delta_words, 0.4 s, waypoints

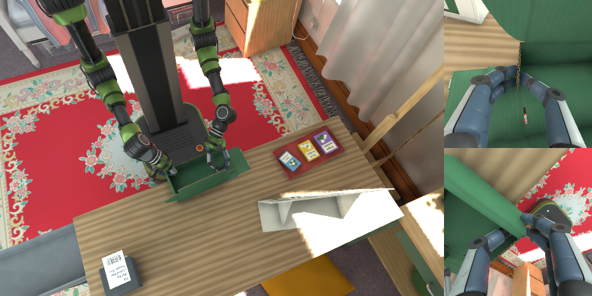R -214 1298 487, 6 100 0, -95 6 32, 0, tips 0 -7 142, 12 12 146, -12 7 145. L 12 1294 504, 22 64 -74, -96 -1 -28, 0, tips 0 7 145, 12 -8 147, -12 -7 146. Base. Camera 2198, 1 91 42, 100 -1 0

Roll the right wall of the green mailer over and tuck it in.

R down 1 tipaway 0t500508497i500491497m500499500 L left 2 down 13 away 3 tipright 1t500478487i500519490m500519490 B500500500
